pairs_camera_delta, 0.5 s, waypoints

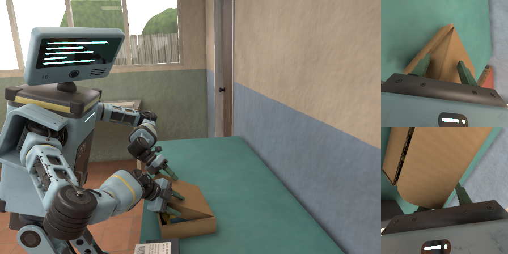R -42 293 1074, 69 51 51, 21 -82 54, 49. L -88 238 1288, 68 73 13, 55 -39 -74, 66. Base. Camera 693, -3 -96 -27

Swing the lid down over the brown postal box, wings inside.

R: position x=-5 y=+8 z=-10 rotation rx=-1.4 ry=-1.8 rz=+6.5 grip=-1 | L: position x=-8 y=+4 z=+6 rotation rx=-1.4 ry=-1.7 rz=+6.2
